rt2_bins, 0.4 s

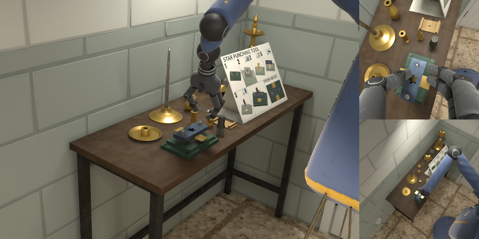R 662 -22 142, 22 -27 -94, -94 -32 -12, 36, tips 0 -29 175, 15 30 177, -15 30 177. Base. Camera -217 1115 741, 60 -69 -41, -74 -67 6

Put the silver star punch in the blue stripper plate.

0 112 98 133 78 111 159 185 128 127 128 128 128 128 128 128 128 128 128 128
